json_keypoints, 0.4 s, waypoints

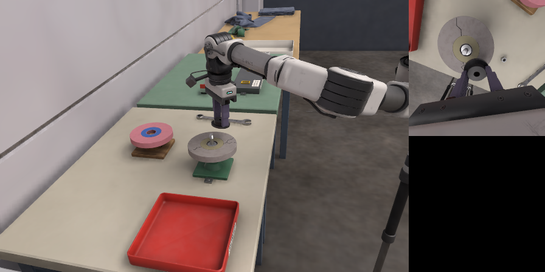R 775 -26 1018, 2 0 -100, 52 -85 1, 39. Base. Camera 699 854 1467, 13 -86 -50, -99 -11 -7
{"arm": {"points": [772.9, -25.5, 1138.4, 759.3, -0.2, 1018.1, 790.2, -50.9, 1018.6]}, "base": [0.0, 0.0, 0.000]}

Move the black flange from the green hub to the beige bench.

{"arm": {"points": [728.9, -90.9, 1082.0, 725.1, -82.4, 961.9, 735.8, -99.9, 962.1]}, "base": [0.0, 0.1, 0.000]}
